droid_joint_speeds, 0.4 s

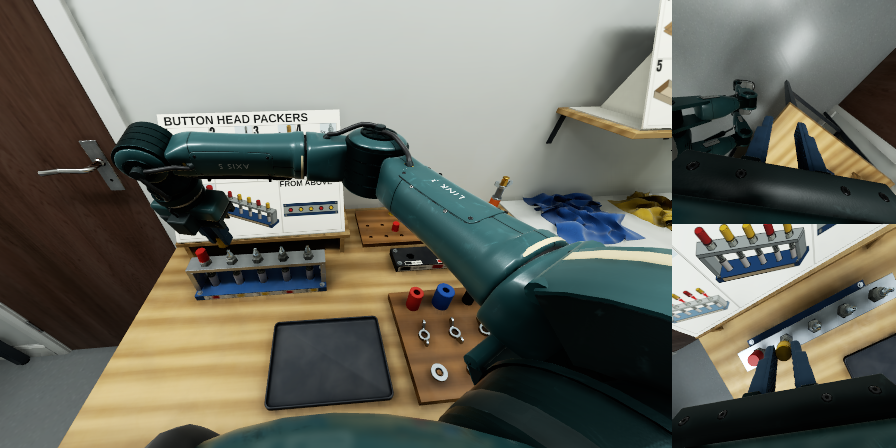R joints 92 9 -86 76 -105 100 -74, 536 -27 163, 21 -19 -96, -65 -76 1, 19. L joints 144 77 -124 125 -71 99 -44, 330 329 238, 1 1 -100, 100 0 1, 29. Torso joints 373. Base. Head -30 39. Camera 103 -43 492, 67 -39 -63, -51 -86 0

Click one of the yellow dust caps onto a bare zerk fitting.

[-0.08, 0.02, -0.06, 0.01, -0.06, -0.09, 0.02, 0.91, 0.00, 0.00, 0.00, 0.00, 0.00, 0.00, 0.00, 0.73, 0.000, 0.000, 0.000, 0.000, 0.00, 0.00]
